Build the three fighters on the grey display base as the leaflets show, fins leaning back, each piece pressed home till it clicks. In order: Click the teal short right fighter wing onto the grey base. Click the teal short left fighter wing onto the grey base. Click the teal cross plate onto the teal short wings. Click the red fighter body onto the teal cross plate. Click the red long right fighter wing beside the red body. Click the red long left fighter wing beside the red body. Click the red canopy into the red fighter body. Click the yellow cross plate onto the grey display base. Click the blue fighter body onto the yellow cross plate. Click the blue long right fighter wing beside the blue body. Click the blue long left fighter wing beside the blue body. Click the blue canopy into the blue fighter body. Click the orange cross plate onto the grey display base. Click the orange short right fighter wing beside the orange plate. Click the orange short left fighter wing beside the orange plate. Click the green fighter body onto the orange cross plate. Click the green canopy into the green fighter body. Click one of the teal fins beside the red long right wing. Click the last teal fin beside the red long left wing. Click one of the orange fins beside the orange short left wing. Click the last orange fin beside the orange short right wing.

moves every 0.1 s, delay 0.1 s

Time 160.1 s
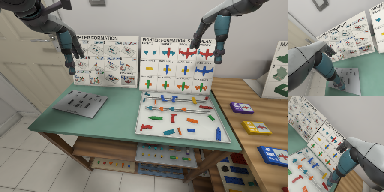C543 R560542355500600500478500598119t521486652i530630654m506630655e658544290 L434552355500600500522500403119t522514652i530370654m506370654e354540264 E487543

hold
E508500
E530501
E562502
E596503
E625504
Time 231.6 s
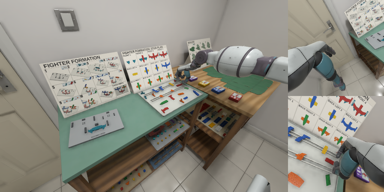C535 R577608446499600500449500586004t524541633i526577635m509554593e645542325 L380555258500600500556501417119t522514652i530370654m506370654e361541133 E466536

R500500500500499500500
hold
hold
hold
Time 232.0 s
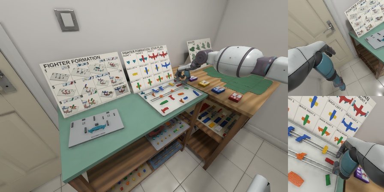C535 R577608446500600500448500586004t524541633i526577635m509554593e645542325 L380555258500600500556500417119t522514652i530370654m506370654e361541133 E466536

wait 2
R495504497
R491508494501501499500
R491511493
R493511494
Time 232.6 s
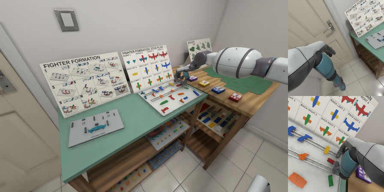C535 R575610445500600501449500586004t524541633i526577635m509554593e645542325 L380555258500600500556500417119t522514652i530370654m506370654e361541133 E466536

R496511497
R499510499
R500506500
R500504500
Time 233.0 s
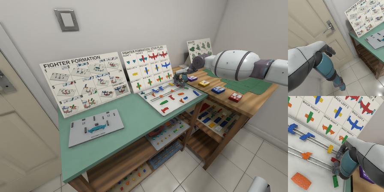C535 R574614444500600501449500586004t524541633i526577635m509554593e645543325 L380555258500600500556500417119t522514652i530370654m506370654e361541133 E466536

hold
hold
Rt500504500i500499500
Rt501507500i501495500
hold
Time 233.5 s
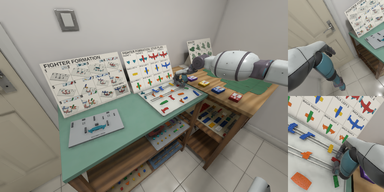C535 R574615444500600501449500586004t524541633i526577635m509554593e645543325 L380555258500600500556501417119t522514652i530370654m506370654e361541133 E466536

Rt500504500i500495500
Rt500501498i500498498m500500499
Rt501503497i501496497m500500496
hold
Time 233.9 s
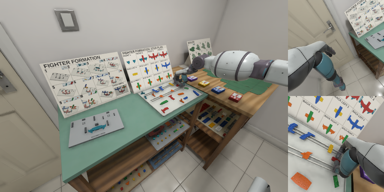C535 R574614444500600501449499586000t524544635i526575636m509554593e645543325 L380555258500600500556501417119t522514652i530370654m506370654e361541133 E466536

Rt501505497m500499496
Rm500500496
Rm500500496
hold
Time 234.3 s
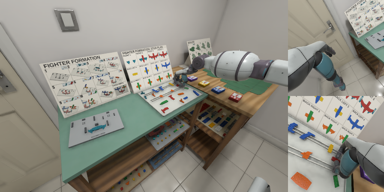C535 R574615444500600501449500586000t524544633i527574635m509554588e645543325 L380555258500600500556500417119t522514652i530370654m506370654e361541133 E466536

R500499500m500500496
R500492500
R498484499m500500496
R494476495500502500500
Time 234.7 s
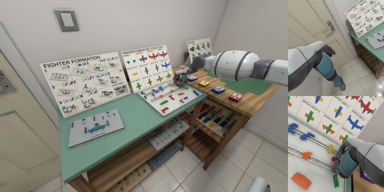C535 R574614444500600501449500586000t524544633i527575635m509554583e645543325 L380555258500600500556500417119t522514652i530370654m506370654e361541133 E466536

R487471490500504500500m500501497
R477471482500506500500
R468476474499509500500
R461484469499511499500
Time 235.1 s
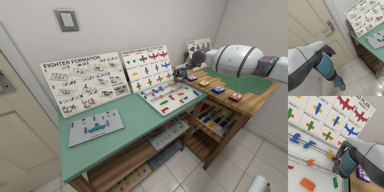C535 R568603439500600501453499589001t524544633i527575635m509555580e647542323 L380555258500600500556500417119t522514652i530370654m506370654e361541133 E466536

R458490467500512499500
R457495466500514500500
R457497466499515500500
R457500466499516500500
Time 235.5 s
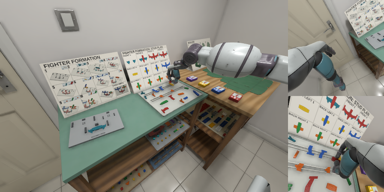C535 R552598426501600501470499595001t524544633i527575635m509555580e646542324 L380555258500600500556500417119t522514652i530370654m506370654e361541133 E466536

R456501466499517500500
R456500466499517500500
R456501466499518499500
R456501466499519499500
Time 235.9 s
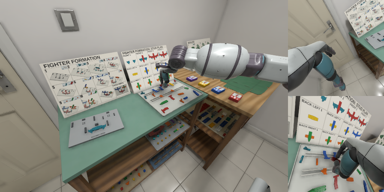C535 R534597412500600500494500600001t524544633i527575635m509555580e639540331 L380555258500600500556500417119t522514652i530370654m506370654e361541133 E466536

R456501465499519499500
R456501465499519499500
R456501466499519499500e445457530 Le499500499
R456501466499520499500e440452529
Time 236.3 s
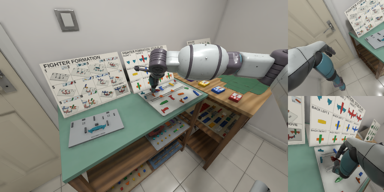C535 R516598397500600500521500598000t524544633i527575635m509555580e623539344 L380555258500600500556500417119t522514652i530370654m506370654e361541133 E466536

R454499463499523499500e432459528 Le500498499
R453499462499521499500e431479526
R455501465498519499500e434487521
R457501466498519499500e431480516 Le500500499
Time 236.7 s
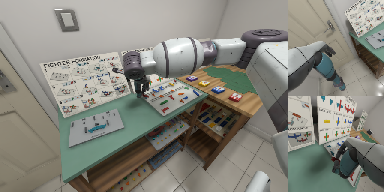C535 R498597383499600500548500588000t524544633i527575635m509555580e599526355 L380554258500600500556501417119t522514652i530370654m506370654e361541133 E466536

R456500466498519499500e428471510
R455499465499518500500e430470505 Le501496497
R456501464499517499500e430471500
R455499465499516500500e432474496
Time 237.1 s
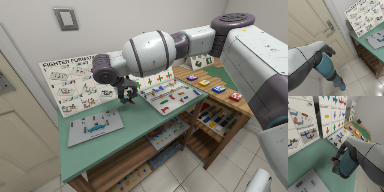C535 R480597368499600500570501572000t524544633i527575635m509555580e571515359 L380554258500600500556500417119t522514652i530370654m506370654e361540133 E466536

R456501465498516500500e433475491
R456501466499515500500e438483490
R457501466499513500500e441485487
R461504469499511500500e445484484
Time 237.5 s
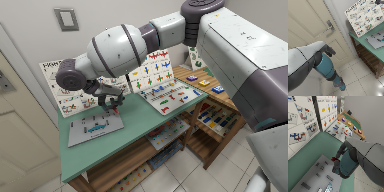C535 R462597354499600500584501554000t524544633i527575635m509555580e543506356 L380554258500600500556500417119t522514652i530370654m506370654e361540133 E466536

R466507473499509500500e446466473
R473512478499507500500e445453462
R479518483499505501500e449456459
R486520489499503501500e463474470
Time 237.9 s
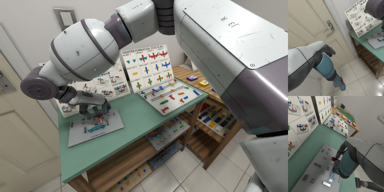C535 R447601342499600500591501542000t524544633i527575635m509555580e519493345 L380554258500600500556500417119t522514652i530370654m506370654e361540133 E466536

R494518496e478491484
R499512500e491498494
R501506501
hold
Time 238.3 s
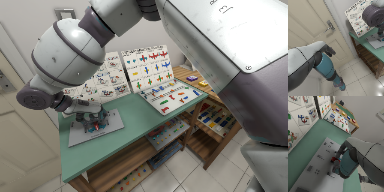C535 R443608339498600499592502539000t524544633i527575635m509555580e508487336 L380554258500600500556500417119t522514652i530370654m506370654e361540133 E466536

hold
hold
hold
hold
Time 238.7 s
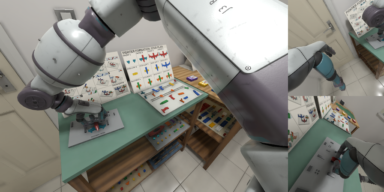C535 R443609340498600499592502540000t524544633i527575635m509555580e508487337 L380554258500600500556501417119t522514652i530370654m506370654e361540133 E466536

hold
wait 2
R499501500498503499500e501508505
R499502500495505497500e502516510
R499503501494505496500e502520512
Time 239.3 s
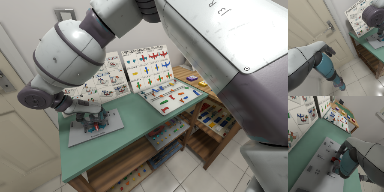C535 R443609340499600497593502537000t524544633i527575635m509555580e508488338 L380554258500600501556501417119t522514652i530370654m506370654e361540133 E466536

R498502501494504497500
R499501500496503498500e501512507
Rt501504499i500495498m500501499
R500500500
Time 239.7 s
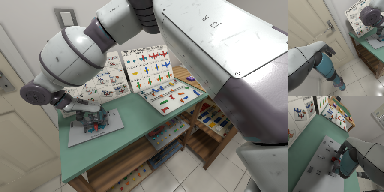C535 R443609339503599490595501532001t524544633i527575635m509555580e509494341 L380554258500600500556500417119t522514652i530370654m506370654e361540133 E466536

hold
hold
hold
hold
hold
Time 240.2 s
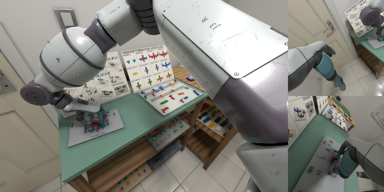C535 R443609339503599490595501532001t524543634i527574635m509556579e509495342 L380554258500600500556500417119t522514652i530370654m506370654e361540133 E466536

hold
R503500499497499505500e518508512
R505501499494499508500e532515521
R505502500495500507500e526514517
R502503501498500503500
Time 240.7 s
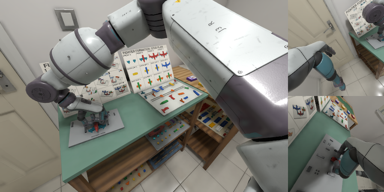C535 R444610339496599485594509533001t524543634i527574635m509556579e515498346 L380554258500600501556501417119t522514652i530370654m506370654e361540133 E466536

R500504499
R498504499
hold
R500502500
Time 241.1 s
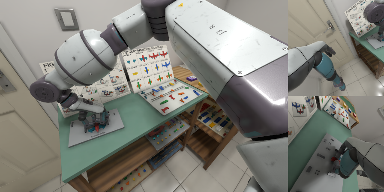C535 R444611339495599485594510533001t524544634i527574635m509556579e518500348 L380554258500600501556501417119t522514652i530370654m506370654e361540133 E466536

hold
R500502501
R501502501
hold
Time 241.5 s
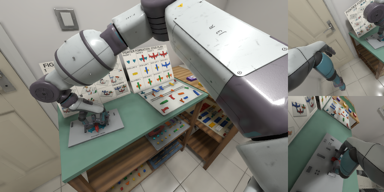C535 R444611339495599485594510533001t524543634i527574635m509556579e518500348 L380554258500600500556501417119t522514652i530370654m506370654e361540133 E466536

R501502500
R500502499
hold
R500502500
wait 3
R500501500t502507496
R500500500t501506497
Rt500502499i500499499
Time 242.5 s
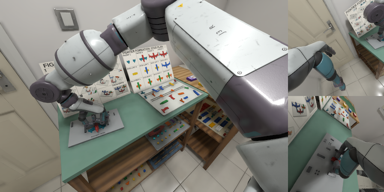C535 R444611339495599485594510533001t524543634i527574635m509556579e518500348 L380554258500600500556501417119t522514652i530370654m506370654e361540133 E466536

Rt500499500i500501500
hold
R500499500t500498500i500501500
R500495500t500498500m500499504
R500492500t500502499i500499500m500498514
R500494500t500506499i500496500
